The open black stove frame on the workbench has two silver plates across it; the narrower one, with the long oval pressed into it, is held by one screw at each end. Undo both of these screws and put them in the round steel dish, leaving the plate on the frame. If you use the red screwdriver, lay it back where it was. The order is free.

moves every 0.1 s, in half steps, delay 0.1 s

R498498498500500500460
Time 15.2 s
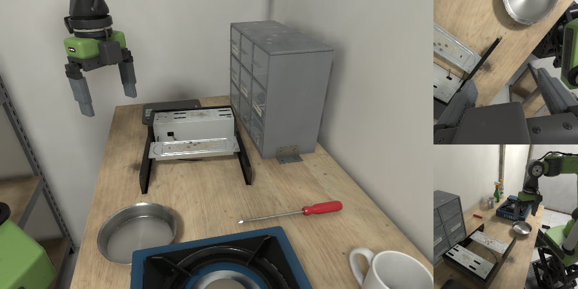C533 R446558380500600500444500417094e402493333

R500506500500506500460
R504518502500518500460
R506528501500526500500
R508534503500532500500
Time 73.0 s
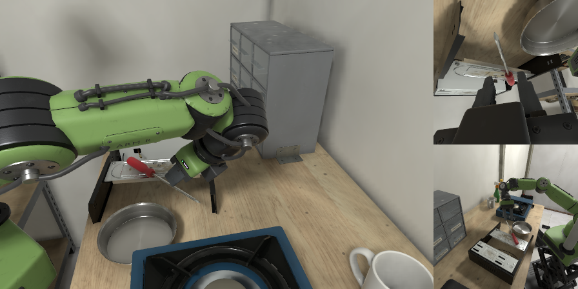C533 R476590365447571545435500424036e451536309

R450522541520502524500
R457522534518500520500
R472522521511500513500
R488522505
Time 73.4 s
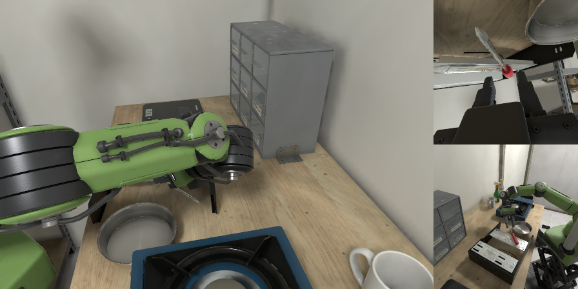C533 R467595373436554555435500424036e454545305

R496518500
R498514500
R498508500
hold
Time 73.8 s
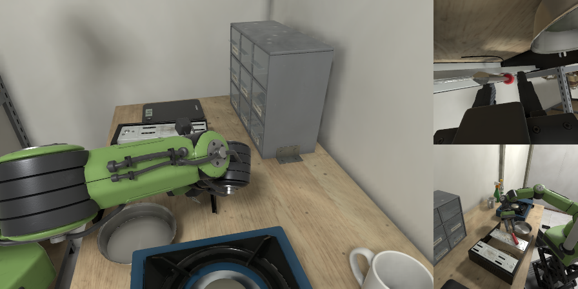C533 R466599373436553555435500424036e454547305

R496498498
hold
hold
R498496500500500500464
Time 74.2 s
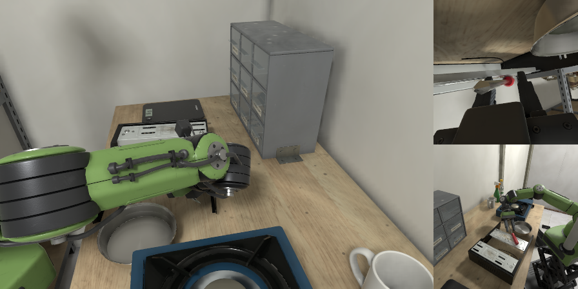C533 R466600373436553555435500424036e454547305

hold
hold
R496498498
hold
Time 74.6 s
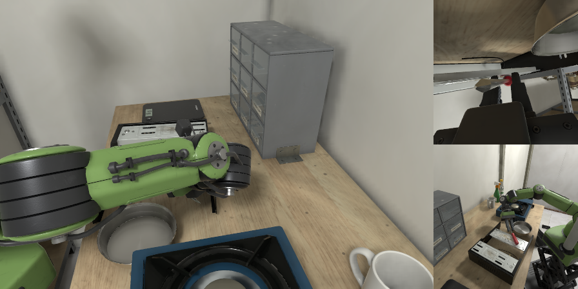C533 R466600373436553555435500424005e454547305

hold
R498496500
R498484500
R496472498
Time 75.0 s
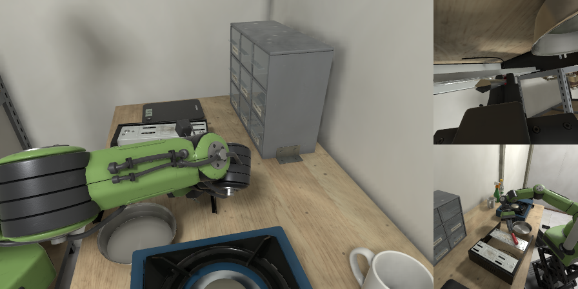C533 R466599374436553555435500424004e454547305

R496466498
R498468498
R498480500
hold
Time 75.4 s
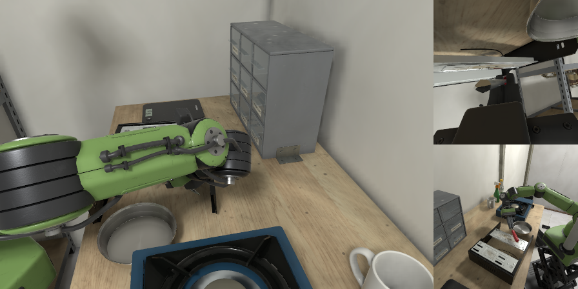C533 R466593373436554555435500424004e454544304

hold
hold
R500492504502510500500
R507486509502520500500
R511484511500530500500
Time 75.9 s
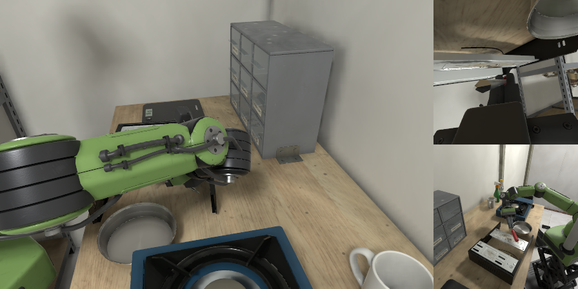C533 R467592374439553558431500428004e453544301

R513486513500536500500
R515486513502538500500
R515486515502538500500
R515486515500538500500
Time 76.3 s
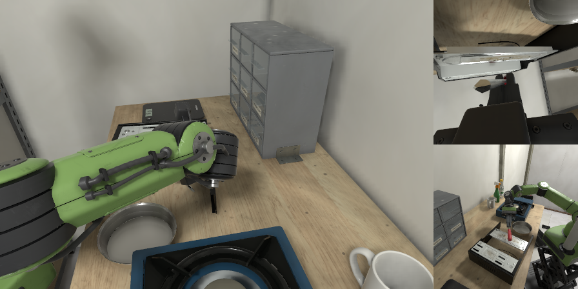C533 R470590377456553572415500448004e452545289

R517486514500538500500
R519486512502538500500
R521488510502538500500
R527490505500538500500
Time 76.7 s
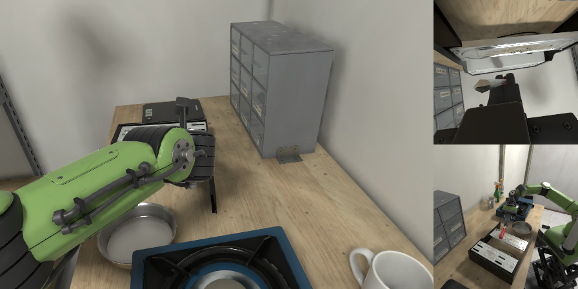C533 R475588380478553582403500474004e450547281

R534492503500538500500
R538494500502538500500
R540496498502536500500
R544496496500536500500
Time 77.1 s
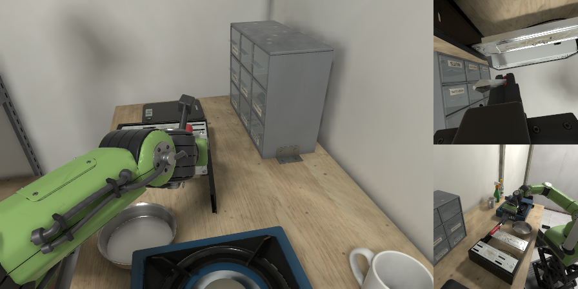C533 R483587381502553585400500503004e449548277

R544496496500538500500e500504498
R544496494500538500500e502506502
R547498487500538500500
R549498485500538498500
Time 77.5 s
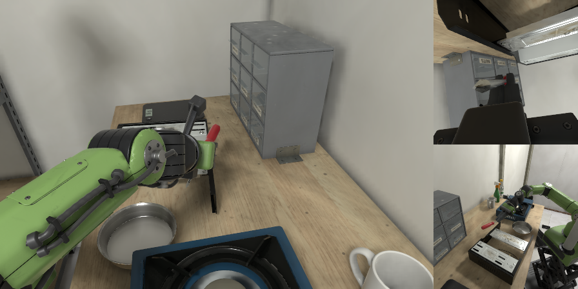C533 R494587380525554581405499531004e449548277

R551498483500538498500
R551496483500538500500
R550498481500538500500
R550500479500538498500
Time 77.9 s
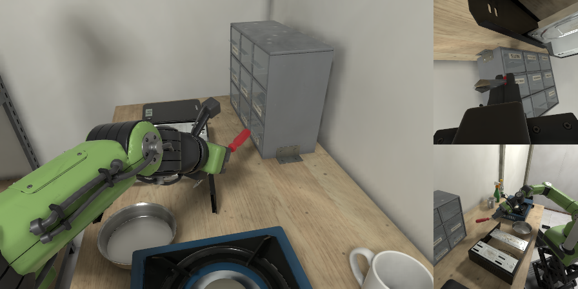C533 R505587376547554570417499556004e449546280

R552500479500538498500
R552504475500538498500
R552506473500538500500
R553506471500538500500
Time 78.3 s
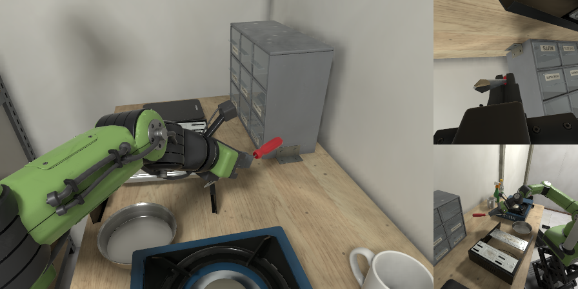C533 R517589371565554553437500578004e451544286

R553506471500538498500e512510541
R553508471500538498500
R551510469500538500500
R549518469500536500500
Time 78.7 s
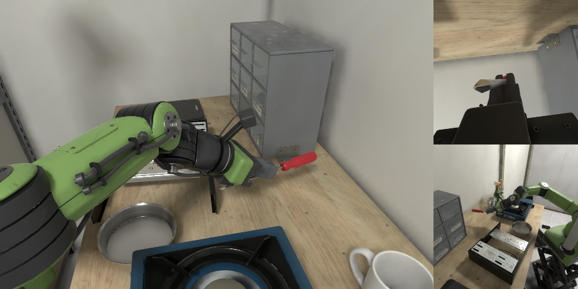C533 R530591365578554533461500592004e453546296

R544534472500534500500
R528566481500522498500
R511590493500510498500
R500582498
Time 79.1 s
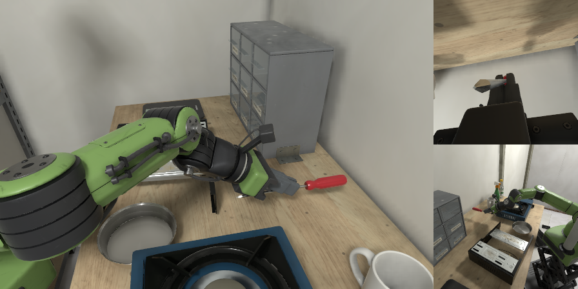C533 R538602360583554516481500598004e456554303

R496560498
R494536499
R496518500
hold
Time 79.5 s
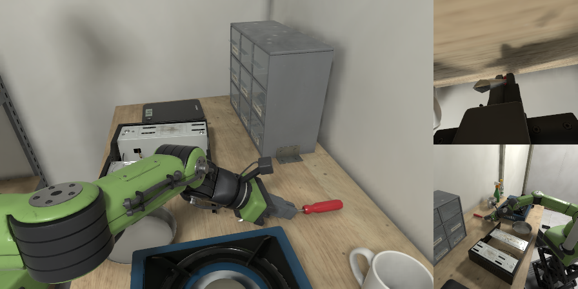C533 R538614360583553516481500598004e456560303

hold
hold
R496498498498500500525
hold
R498498500500500500500
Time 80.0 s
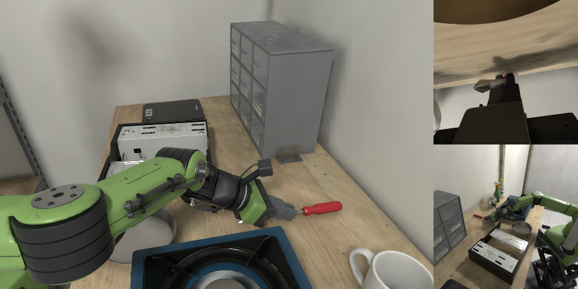C533 R538614360583553516481500598004e456560303

hold
hold
hold
R498498502
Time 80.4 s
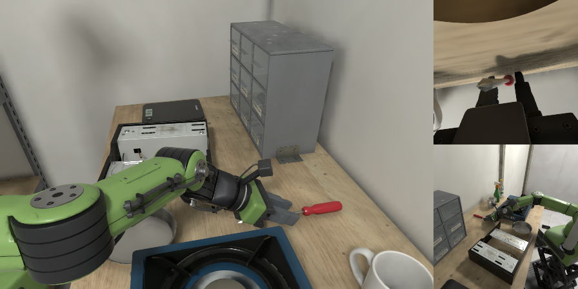C533 R538614359583553515482500598029e456560303

hold
R498482500
R498454500
R496422498
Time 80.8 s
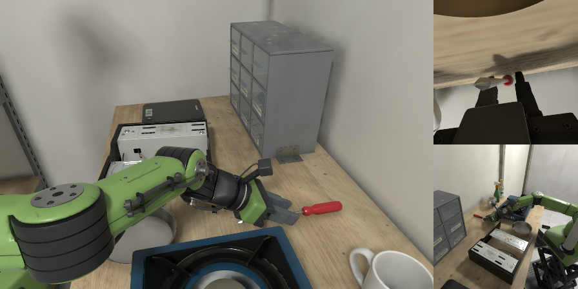C533 R538612360583554516481500598029e456558303

R496402498498498500500
R494408501490494499500
R488432505480490498500
R485458507472484499500
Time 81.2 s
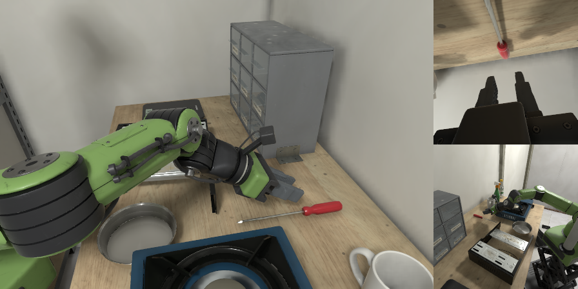C533 R537594360583554516478505597029e454545304

R485478507468482499500
R483488508468482499500
R483492508468482499500
R483492508468482499500
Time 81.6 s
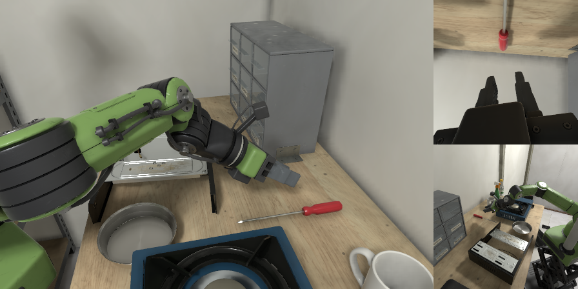C533 R534590362581557513466528590029e452540308

R483492508468482499500
R482490506468482497500e496490520
R482490506468482499500
R484490505468482499500
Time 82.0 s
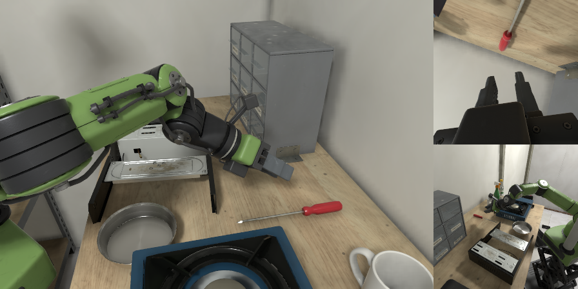C533 R531589363580559510454549575029e451536312

R485490507468482499500
R481492508468482499500
R479490508468484499500
R475492510468484503500
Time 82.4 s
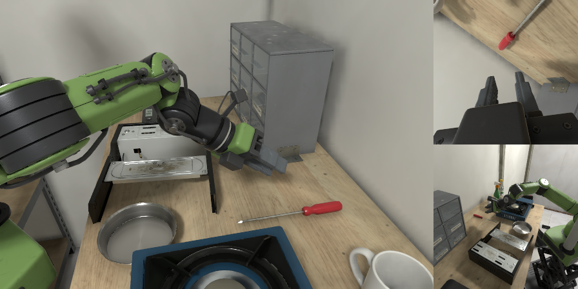C533 R528588365579561507446565554029e449533318

R471492513468482505500
R467494511468484505500
R467494513468484505500
R467494515467484507500
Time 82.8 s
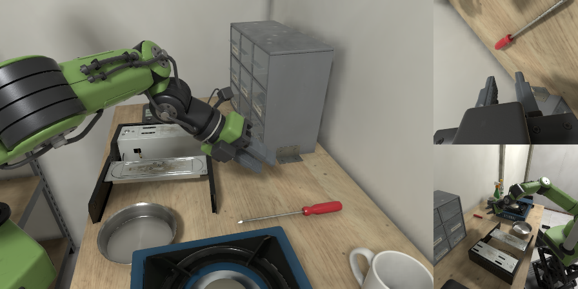C533 R522587368576564501438573529029e446529324

R467494513467484507500e478484542
R467494513469482507500e476480540
R467492513471482507500e474480539
R467492511471482509500e475486537
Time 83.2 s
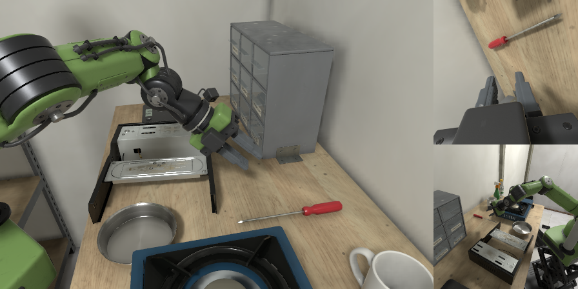C533 R516586371573568495432573502029e441525333

R467492511469480509500e475486537
R469494511469480509500e470484539
R469492513471482509500e466484541
R469492513471482509500e468490539
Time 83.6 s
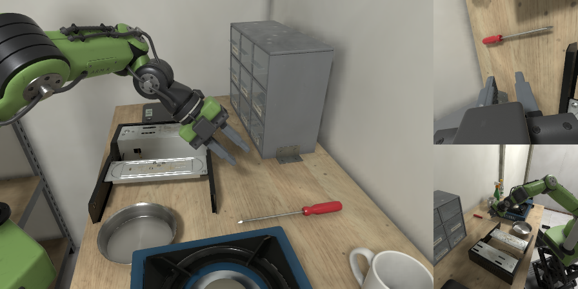C533 R509585374569571490429566476029e435521340

R469492511471480509500e473492535
R473496509473478509500e479496528
R475498508473478511500
R477500508473478511500
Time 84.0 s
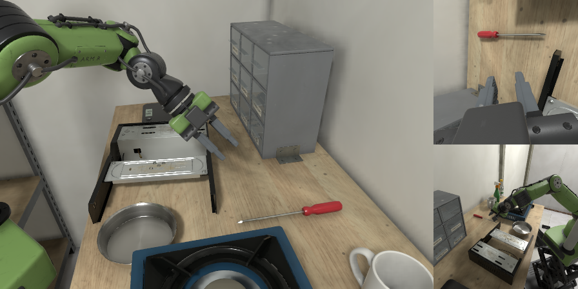C533 R504584377567573485430553452029e430520346

R479498508475476510500
R478500506475476510500
R478498506475476510500
R479500508473476511500
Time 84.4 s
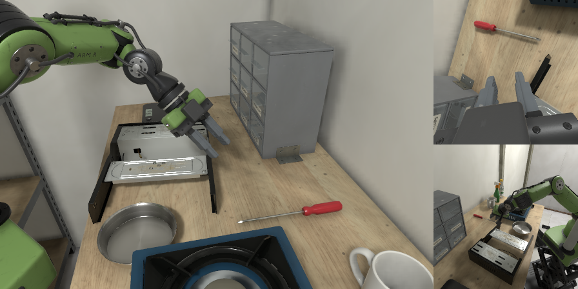C533 R499585378563575482437536431029e427520350

R478498506473476511500
R478500506475476510500e478500524
R478498506475476510500e478502524
R478506506475478510500
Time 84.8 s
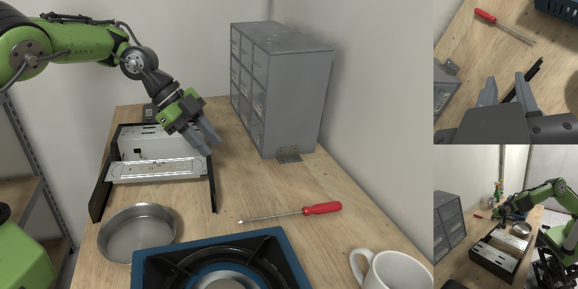C533 R495585380561576478450516415029e423520355

R480522506477478508500
R486540505482484506500
R492554501
R498546498
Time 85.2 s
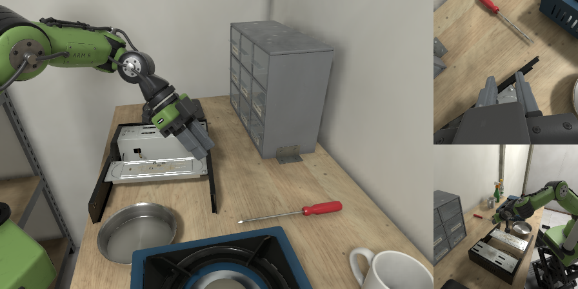C533 R492592382560576475461500408029e423524358

R498522498
hold
hold
hold
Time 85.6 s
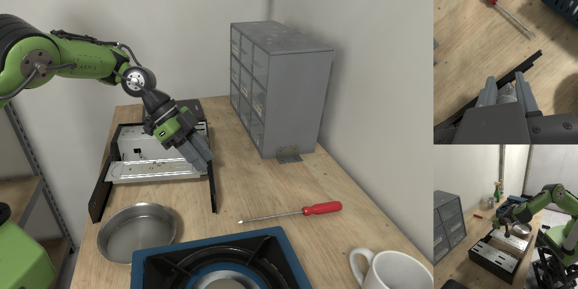C533 R492596382560576475461500408029e423525358

hold
R500498498
R502498496
hold
hold
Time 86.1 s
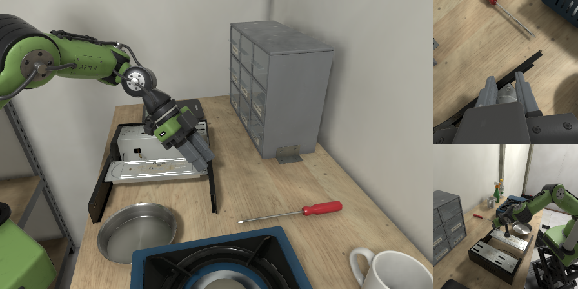C533 R492597382559576475461500408029e424525358

hold
R496508500500498502486
R496518500
R498516498
R498506498
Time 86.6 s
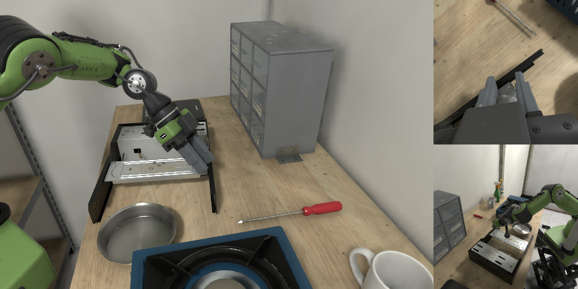C533 R492599382559577475462500408028e425526358

R498502498
R498502498
hold
hold
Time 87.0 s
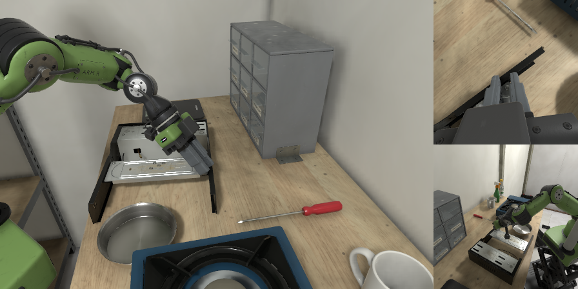C533 R492600382559577475462500408015e425527358

R498498498500500500484
R498496498
hold
hold
hold
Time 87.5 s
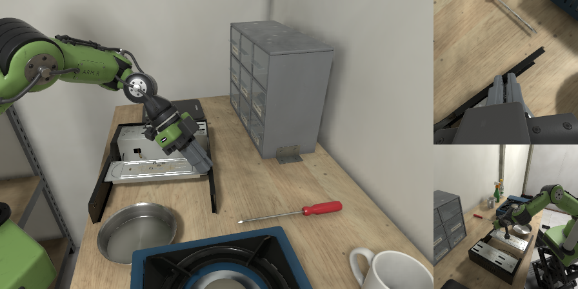C533 R492600382559577475462500408007e425527358

R500496498500496500500
R502496500500484500500
R500496500500470498500
R498496500500462498500
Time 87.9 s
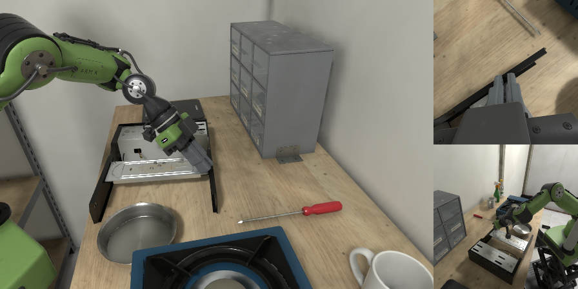C533 R492600382562577483473500404007e426523354

R498496500500460500500
R498496500500462502500
R498496502500462500500
R498496502500462500500
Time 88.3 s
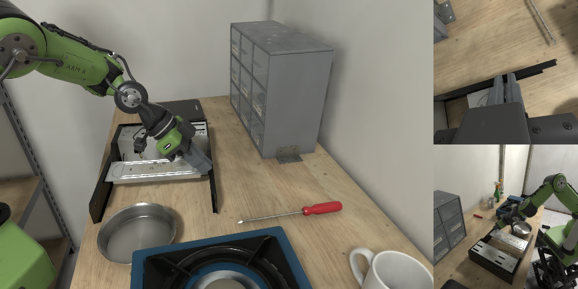C533 R492600383564577502502500400007e427515344

R496496502500462500500
R496496502500462500500
R496496502500460500500
R496496502500460500500
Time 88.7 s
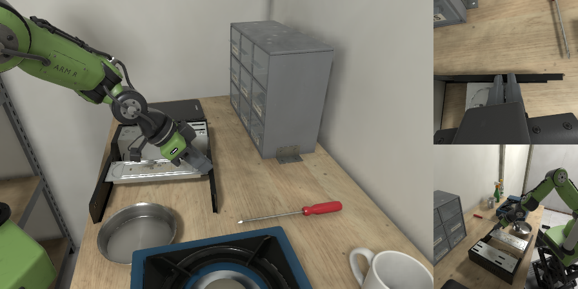C533 R492600383560577520532500405007e429511334

R496496502500462498500
R496496502500462498500
R496496500500464500500
R496496500500478500500
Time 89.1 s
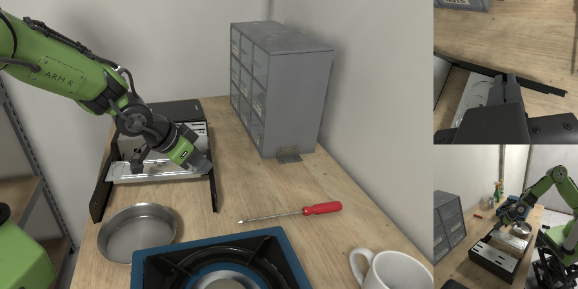C533 R492600384552577537558501418007e432510325

hold
hold
hold
hold
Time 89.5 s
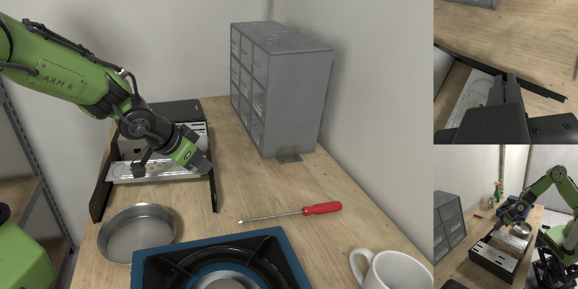C533 R492600384551577538560500420007e432510325

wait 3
R496496500500500500510
R496496500500500500506
hold
hold
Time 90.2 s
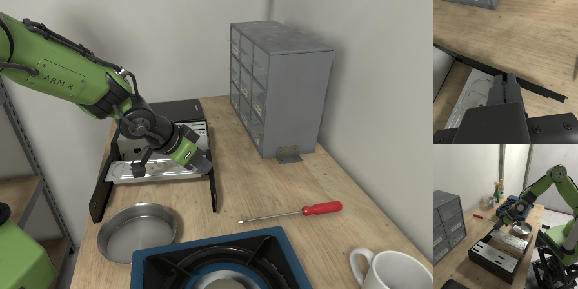C533 R492600384551577538560500420007e432510325

hold
hold
R500498496500510500500
R500498496500524500500
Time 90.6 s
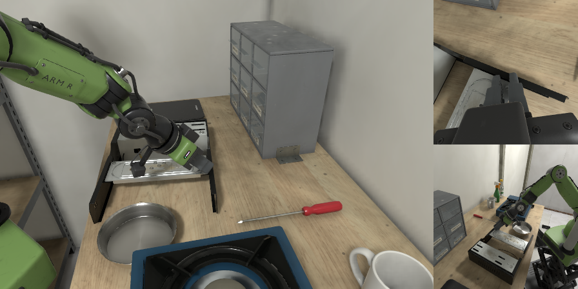C533 R492600384551577538559500419013e432510326

R498496498500534500500
R498496498500540498500
R500498496500540498500
R500498496500540500500
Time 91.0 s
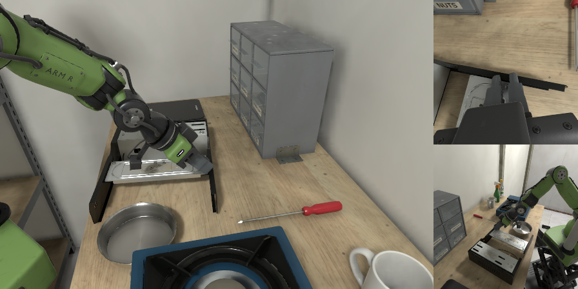C533 R492600384560577524537500407013e429511334

R498498496500540500500
R498496496498538500500
R497498494498538500500
R497498494500540498500
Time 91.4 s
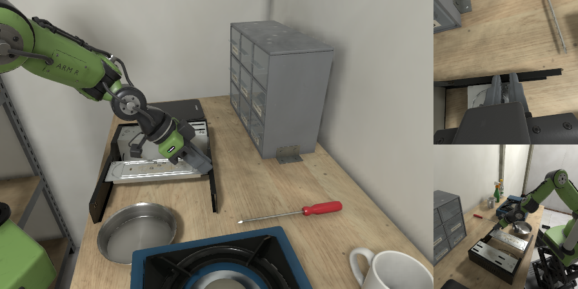C533 R492600383563577505508500400013e427515344

R498498496500540498500
R498496496500538500500
R498498496500538500500
R498498496498538500500
